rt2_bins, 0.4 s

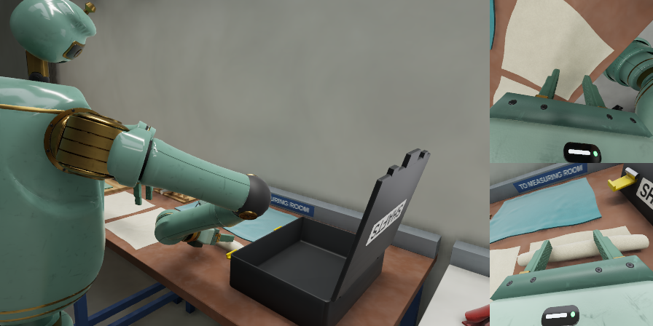R 492 -137 41, 92 0 -40, 0 -100 -1, 80. L 380 104 120, 0 0 -100, -94 -34 0, 45. Base. Camera -203 -805 509, 75 62 -24, 65 -76 4

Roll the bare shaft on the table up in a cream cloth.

0 132 128 127 128 128 128 70 128 128 128 128 128 128 151 128 128 128
